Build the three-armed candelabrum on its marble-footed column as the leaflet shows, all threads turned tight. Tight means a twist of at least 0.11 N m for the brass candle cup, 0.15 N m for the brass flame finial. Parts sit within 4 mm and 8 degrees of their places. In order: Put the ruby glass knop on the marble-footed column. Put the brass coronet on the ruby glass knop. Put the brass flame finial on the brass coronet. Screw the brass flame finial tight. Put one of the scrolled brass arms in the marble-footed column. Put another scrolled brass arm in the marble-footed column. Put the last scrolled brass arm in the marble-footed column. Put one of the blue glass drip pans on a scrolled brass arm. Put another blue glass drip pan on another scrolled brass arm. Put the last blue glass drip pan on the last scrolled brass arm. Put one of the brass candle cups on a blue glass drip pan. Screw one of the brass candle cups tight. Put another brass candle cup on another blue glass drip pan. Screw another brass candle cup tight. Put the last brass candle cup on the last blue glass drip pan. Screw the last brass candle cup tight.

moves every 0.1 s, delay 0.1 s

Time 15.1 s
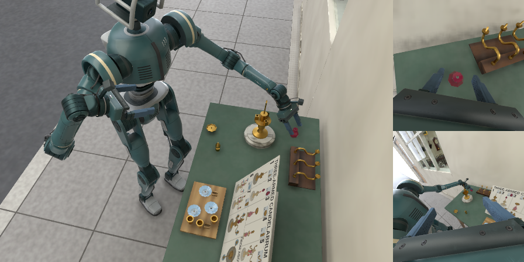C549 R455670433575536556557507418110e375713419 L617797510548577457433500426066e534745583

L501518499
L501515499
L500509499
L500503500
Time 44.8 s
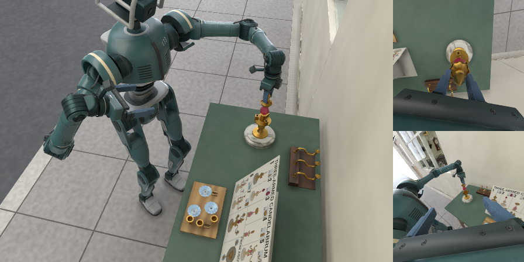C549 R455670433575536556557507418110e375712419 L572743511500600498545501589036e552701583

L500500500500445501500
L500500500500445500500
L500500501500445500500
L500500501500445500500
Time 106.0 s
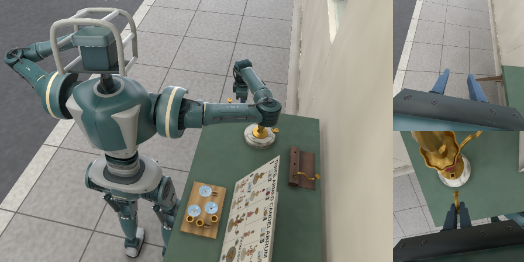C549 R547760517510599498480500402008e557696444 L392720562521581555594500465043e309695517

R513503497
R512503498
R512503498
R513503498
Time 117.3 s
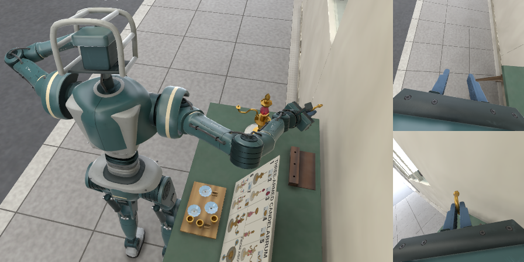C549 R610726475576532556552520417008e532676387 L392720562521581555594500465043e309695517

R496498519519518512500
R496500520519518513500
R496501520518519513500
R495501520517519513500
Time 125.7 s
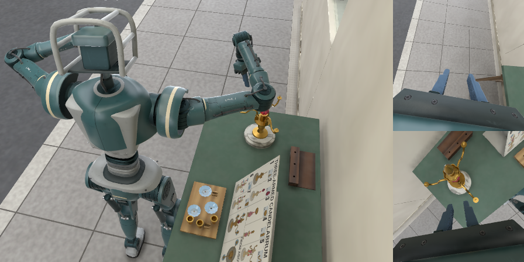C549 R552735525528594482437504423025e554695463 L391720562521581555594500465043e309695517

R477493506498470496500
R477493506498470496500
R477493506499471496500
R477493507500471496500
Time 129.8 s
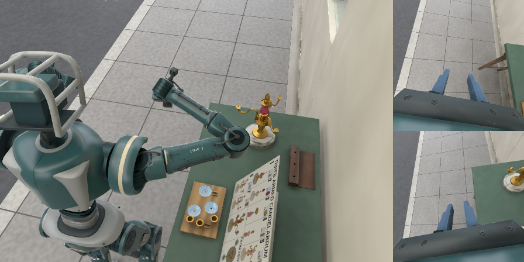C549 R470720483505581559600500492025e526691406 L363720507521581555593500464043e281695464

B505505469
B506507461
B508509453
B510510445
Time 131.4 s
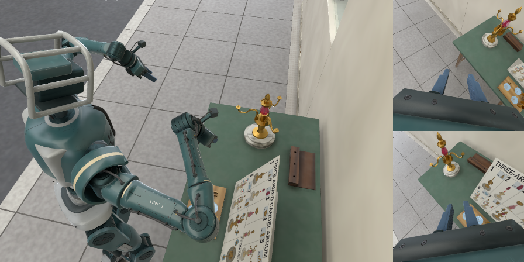C549 R510720431544581540567500426025e498691336 L448720521553581526544500410043e357695545

B511510441
B510509447
B509508454
B507507463
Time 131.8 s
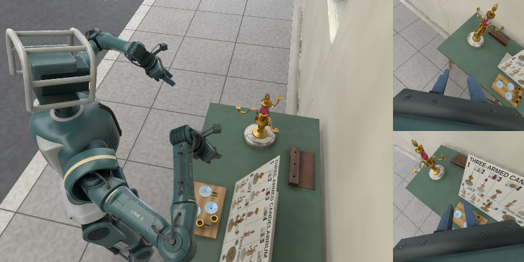C549 R513720414550581531552500415025e484691324 L468720515557581516527500404043e383695554

B505506472
B503504481
B502502490
hold
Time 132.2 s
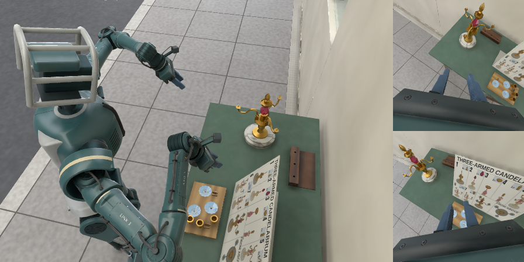C549 R513720406553581526544500410025e476691319 L478720510558581510518500402043e397695558

hold
hold
hold
hold
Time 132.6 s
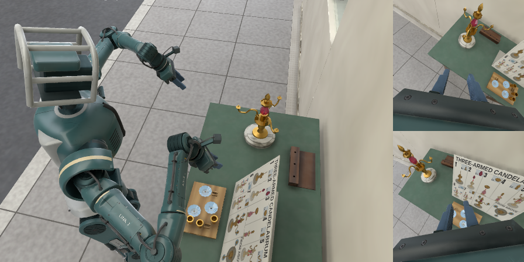C549 R513720406553581526544500410025e475691319 L479720510558581510518500402043e398695558

L503509488500503500526
L507518474500507499500
L510526464500510499500
L511530458499511499500
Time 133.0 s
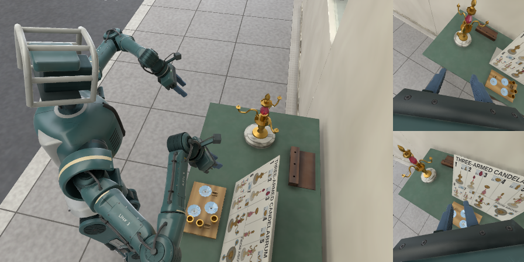C549 R513720406553581526544500410025e475691319 L481725503559580506511500401062e402697557

L511532456499511499500
L511532455499512499500
L511532455500512499500e531517483
L510531456500512499500
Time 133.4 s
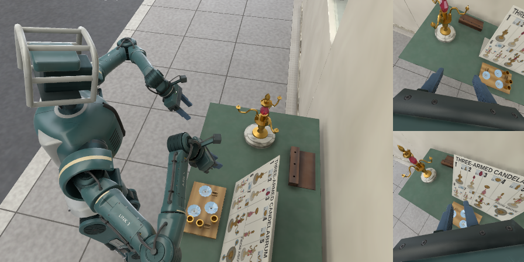C549 R513720406553581526544500410025e475691319 L487742481560580494491499400069e419706550

L510531456499512499500
L510532456499512499500
L511532456499512499500
L511531456500512499500e523518474
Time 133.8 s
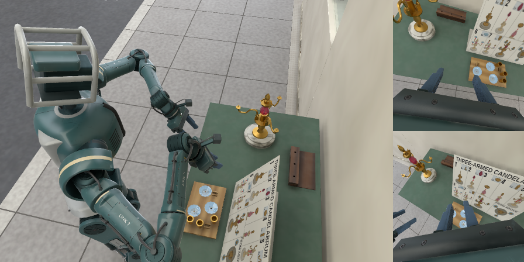C549 R513720406553581526544500410025e475691319 L492756462559579482473499404069e430716540

L510531456500512499500e521517473
L510531456499512498500e518518472
L510532456499511499500
L511532456499511499500
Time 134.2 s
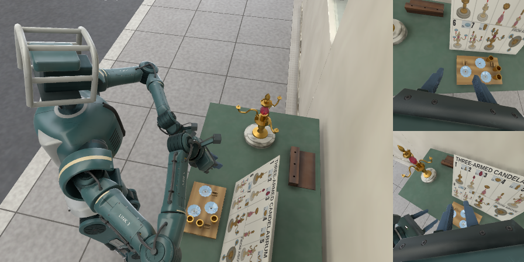C549 R513720406553581526544500410025e475691319 L497768445556578473458499409069e437722530

L510532456500512499500
L510531457500512499500
L510531457499512499500e512511465
L509531459499512499500e511509465
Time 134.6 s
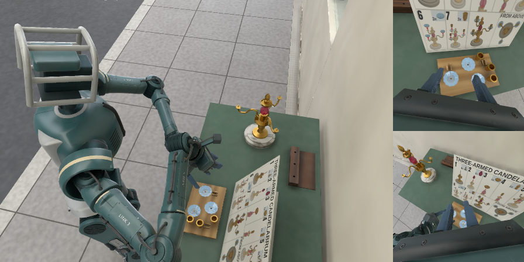C549 R513720406553581526544500410025e475691319 L502782425551578463442500418069e444730515

L508525466500509499500e508508469
L506518475500506499500e505506476
L504510487499504499500
hold
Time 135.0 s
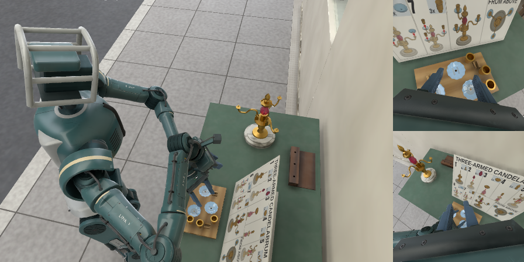C549 R513720406553581526544500410025e475691319 L505792411547576456432500427069e448733501

L501500501500500500500
hold
L501501500
L507509497
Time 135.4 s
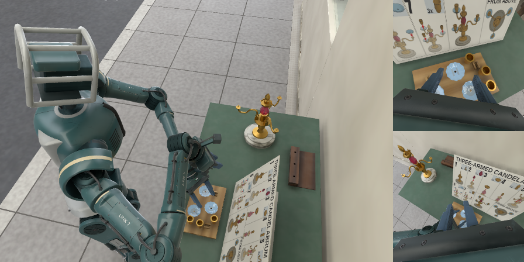C549 R513720406553581526544500410025e475691319 L505793411547576456432500427069e448733501

L512518493
L511520493
L508519495500500501500
L505518497
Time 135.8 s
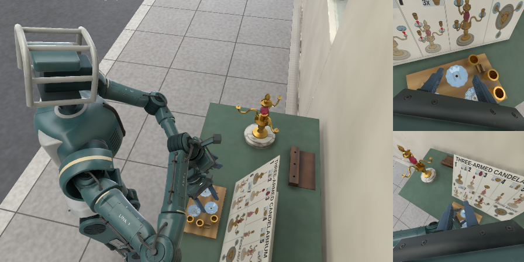C549 R513720406553581526544500410025e475691319 L510800409547577456432500427069e448735495

L502516498
L500509499
L500502500
hold
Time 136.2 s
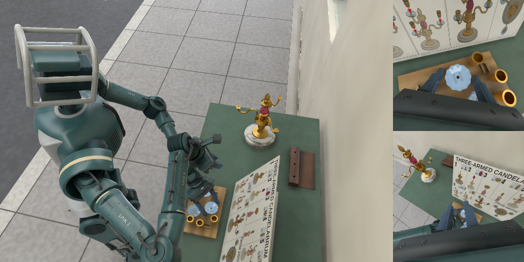C549 R513720406553581526544500410025e475691319 L511805408547577456432500427069e448738492

L500500501500500500479
hold
L500500500
hold
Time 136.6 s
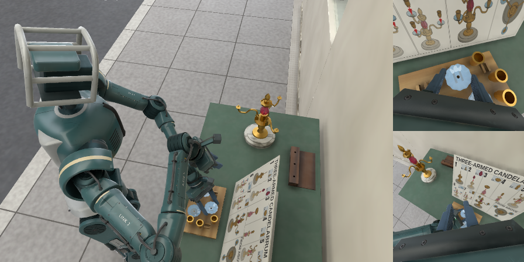C549 R513720406553581526544500410025e475691319 L511805408547577456432500427057e447738492

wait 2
L500486500
L501472502500499500500
L505465514500497500500e507482520
L508465527500494500500
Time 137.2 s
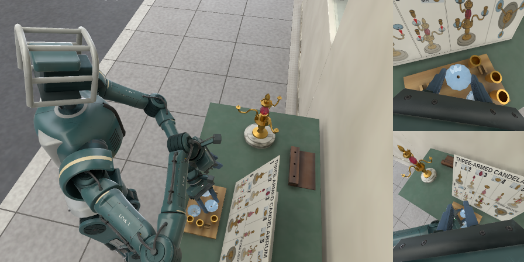C549 R513720406553581526544500410025e475691319 L511797409547577457433500426057e449733497

L510470539500492500500
L511476546500490500500
L512479548500490500500
L513480548501490500500e493485531
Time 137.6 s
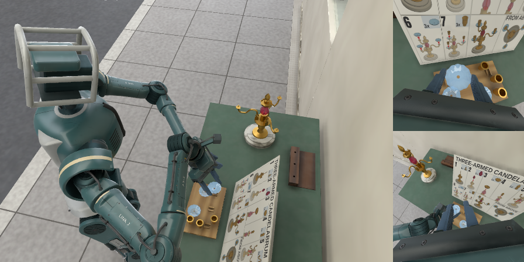C549 R513720406553581526544500410025e475691319 L514785424552577462441500419057e448729508

L513480548500489500500e493484529
L512480548500489500500
L511480549500490500500
L512480549500490500500
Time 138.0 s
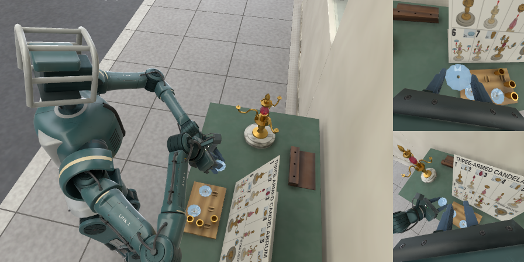C549 R513720406553581526544500410025e475692319 L520775448558576472457500410057e443721524

L512481548501490501500
L512480548501489501500
L511480548500489500500e488485520
L511479549500490500500e489484518
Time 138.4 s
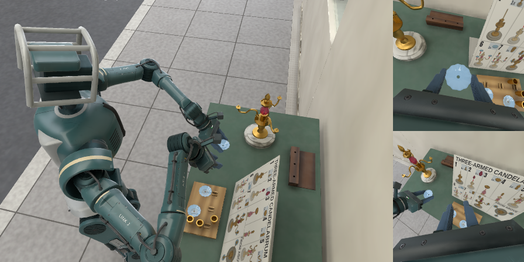C549 R513720406553581526544500410025e475691319 L524766470561577482472500404057e437715534

L511480549500490500500e489485516
L511480549501489500500
L511480548501490500500
L511483546500491500500
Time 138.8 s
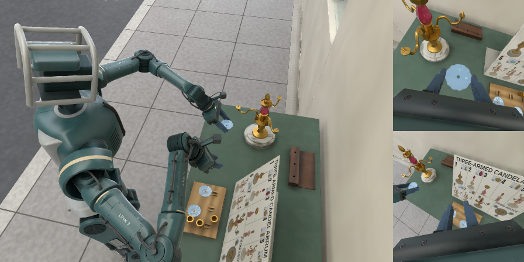C549 R513720406553581526544500410025e475691319 L529757491564577492488500401057e432709540

L508493537500493500500
L506502526500496500500
L503505513
L501502505
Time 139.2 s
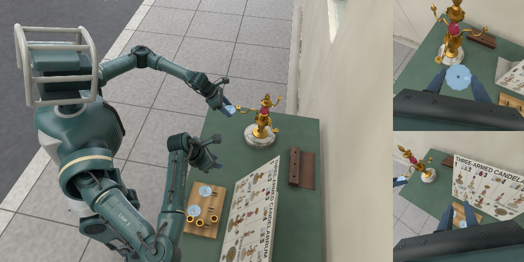C549 R513720406553581526544500410025e475691319 L531754505564577497496499400057e430708542

hold
hold
L506501506500500499500
L512502513500500498500
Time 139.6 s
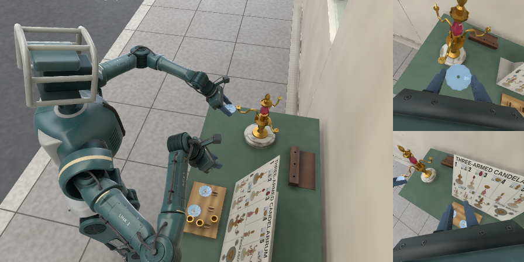C549 R513720406553581526544500410025e475691319 L532755507564577497496500400057e430709542

L515503517499500498500
L516503518499500498500
L516503517499500498500
L514504515500500498500
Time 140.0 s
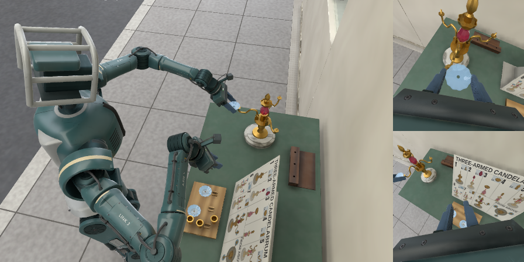C549 R513720406553581526544500410025e475691319 L538756514566575496496499400057e431710541

L510505512
L506505507500500499500
L503503503
hold
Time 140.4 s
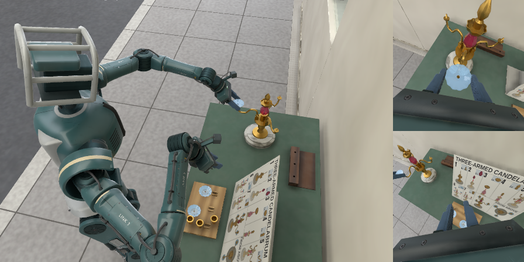C549 R513720406553581526544500410025e475691319 L543757519568574496496499400057e433711539

hold
L500500500
L501502500
L501503500
L501505499
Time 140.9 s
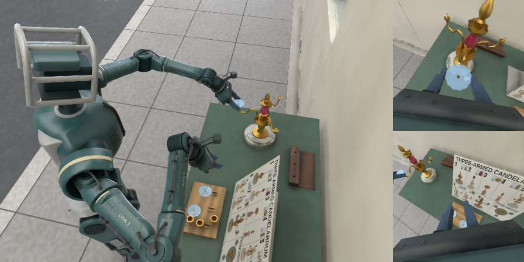C549 R513720406553581526544500410025e475691319 L543758519568573496496499400057e433711539

L500505500
L500506500
L500506501
L500505500
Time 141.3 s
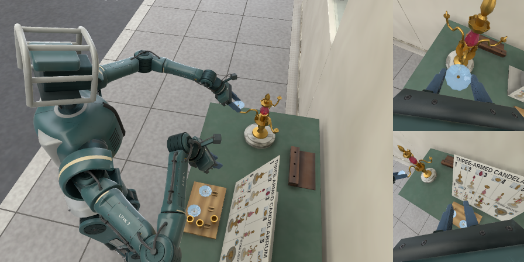C549 R513720406553581526544500410025e475691319 L543761519568573496496499400057e434713538

L500504499
L500503499
L500502500
hold
hold
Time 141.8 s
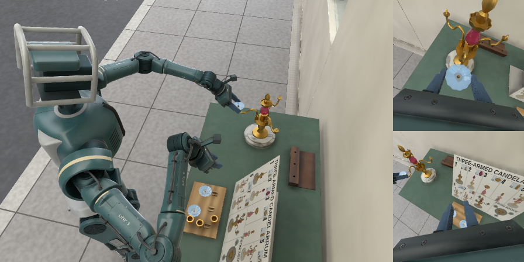C549 R513720406553581526544500410025e475691319 L543762519568573496496499400057e434713538

L500501500500500500517
L498498500
L492488500
L484478498e488488514
L478483483500504500495e487489514
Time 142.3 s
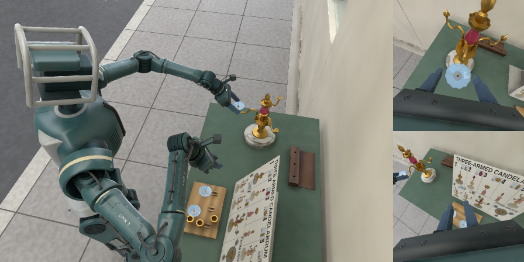C549 R513720406553581526544500410025e475691319 L541758519568573496496499400074e430711541

L476495466500509501500
L477504456500511501500
L478509452500512501500
L478512450501512501500
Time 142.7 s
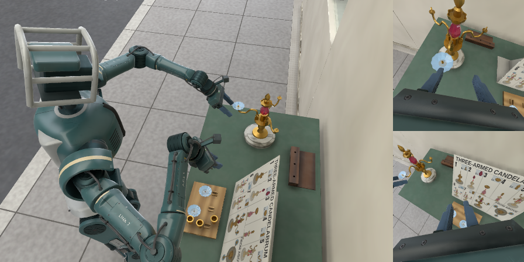C549 R513720406553581526544500410025e475692319 L532756506567574489485499401069e428710544

L478513450500512501500
L479515451500513501500
L479517452500513500500e507508492
L479520453500512500500
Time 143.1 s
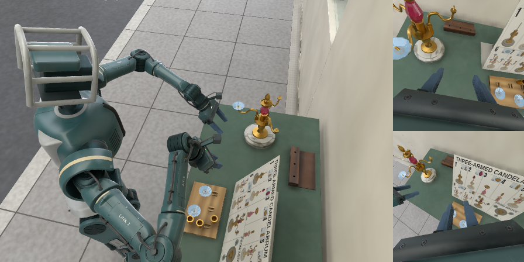C549 R513720406553581526544500410025e475692319 L522763481562575476464500407069e430715540

L479522454500512501500
L480525455500513501500
L480527456500513500500
L480528457501512500500
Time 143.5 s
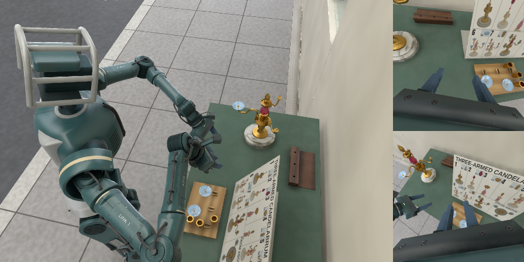C549 R513720406553581526544500410025e475692319 L513774461556575465447500415069e434722534

L480528458501512501500
L481528458500512501500e510514479
L481527460500511500500e510513478
L484523467501510500500e507512481
